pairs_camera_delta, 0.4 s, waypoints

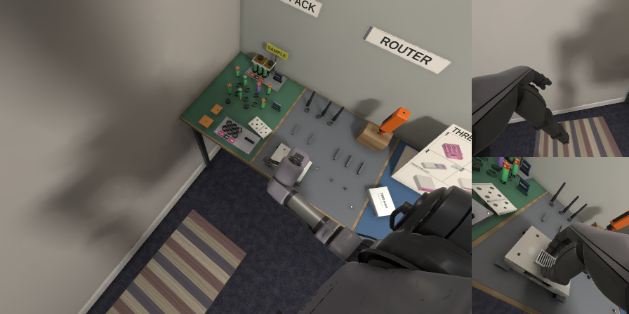R 214 26 916, 1 36 93, 58 -76 29, 28, tips 15 26 124, 22 69 125, 5 69 125, -12 43 56, -28 40 51. L -243 458 564, 1 7 100, 92 38 -3, 96, tips 15 12 123, 26 -105 124, 5 -106 125, -16 -106 122, -40 -102 103. Base. Camera 909, 0 -36 -93

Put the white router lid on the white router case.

R: position x=+0 y=+1 z=+3 grip=-15 thumb thumb_x=+4 thumb_y=+32 thumb_z=-12 index index_x=-1 index_y=-16 index_z=-5 middle middle_x=+0 middle_y=-15 middle_z=-6 ring ring_x=+0 ring_y=+0 ring_z=+0 little little_x=+0 little_y=+0 little_z=+0 | L: position x=+0 y=+0 z=+0 | base forward=+0 left=+0 turn_left=+0.0
